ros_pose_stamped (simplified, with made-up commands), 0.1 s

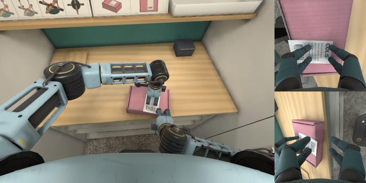R 291 -112 96, 57 -4 -82, -82 6 -57, 48, tips 19 -32 131, 19 33 131, -19 32 131, -19 -32 131. L 414 -81 79, 3 0 -100, 98 -18 3, 44, tips 19 30 131, 19 -31 131, -19 -31 131, -19 30 131. Base. Head 0 60. Camera 119 -1 648, 51 0 -86, 0 -100 0
right_pose: {position: {x: 0.2908, y: -0.1116, z: 0.0963}, orientation: {x: -0.649, y: 0.699, z: -0.220, w: 0.203}}
right_gripper: {position: 0.0485}
right_thumb: {thumb_x: 0.0188, thumb_y: -0.0320, thumb_z: 0.1309}
right_index: {index_x: 0.0186, index_y: 0.0326, index_z: 0.1308}
right_middle: {middle_x: -0.0186, middle_y: 0.0324, middle_z: 0.1314}
right_ring: {ring_x: -0.0186, ring_y: -0.0322, ring_z: 0.1309}
left_pose: {position: {x: 0.4140, y: -0.0808, z: 0.0789}, orientation: {x: 0.768, y: 0.640, z: 0.012, w: 0.012}}
left_gripper: {position: 0.0444}
left_thumb: {thumb_x: 0.0186, thumb_y: 0.0299, thumb_z: 0.1310}
left_index: {index_x: 0.0186, index_y: -0.0307, index_z: 0.1312}
left_middle: {middle_x: -0.0186, middle_y: -0.0313, middle_z: 0.1311}
left_ring: {ring_x: -0.0186, ring_y: 0.0304, ring_z: 0.1308}
base: {forward: 0.0000, left: 0.0000, turn_left: 0.000}
head: {pan: -0.001, tilt: 1.040}

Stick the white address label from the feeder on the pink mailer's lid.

right_pose: {position: {x: 0.2914, y: -0.1116, z: 0.0962}, orientation: {x: -0.649, y: 0.699, z: -0.220, w: 0.203}}
right_gripper: {position: 0.0483}
right_thumb: {thumb_x: 0.0188, thumb_y: -0.0321, thumb_z: 0.1309}
right_index: {index_x: 0.0186, index_y: 0.0327, index_z: 0.1307}
right_middle: {middle_x: -0.0186, middle_y: 0.0325, middle_z: 0.1313}
right_ring: {ring_x: -0.0186, ring_y: -0.0320, ring_z: 0.1307}
left_pose: {position: {x: 0.4221, y: -0.0806, z: 0.0783}, orientation: {x: 0.763, y: 0.646, z: 0.014, w: 0.014}}
left_gripper: {position: 0.0434}
left_thumb: {thumb_x: 0.0186, thumb_y: 0.0301, thumb_z: 0.1311}
left_index: {index_x: 0.0186, index_y: -0.0299, index_z: 0.1311}
left_middle: {middle_x: -0.0186, middle_y: -0.0299, middle_z: 0.1311}
left_ring: {ring_x: -0.0186, ring_y: 0.0305, ring_z: 0.1308}
